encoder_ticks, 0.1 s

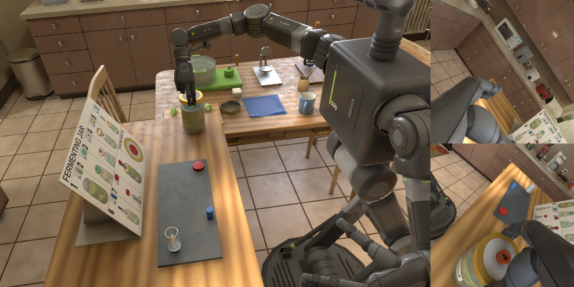R joints 103 61 -118 60 -39 83 82, 464 -436 1051, 0 0 -100, 4 100 0, 86, tips 16 -3 124, 24 99 126, 6 99 125, -10 42 56, -22 42 51. L joints -2 32 68 127 86 -85 74, 316 443 1239, 63 -77 -9, -75 -64 19, 96, tips 15 12 123, 21 -106 124, 4 -106 125, -13 -107 122, -28 -104 102. Torso joints 386. Base. Camera 521 725 1718, -10 -78 -62, -99 16 -5
3221,2747,709,2734,1606,2988,2980,86,16,-3,124,24,99,126,6,99,125,-10,42,56,-22,42,51,2024,2416,2822,3492,3029,1078,2886,96,15,12,123,21,-106,124,4,-106,125,-13,-107,122,-28,-104,102,386,0,0,2048

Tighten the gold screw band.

3200,2739,709,2713,1610,2982,2967,71,17,42,120,23,75,128,5,75,123,-10,43,55,-22,42,51,2024,2417,2819,3493,3027,1079,2888,96,15,12,123,21,-106,124,4,-106,125,-13,-107,122,-28,-104,102,386,0,0,2048
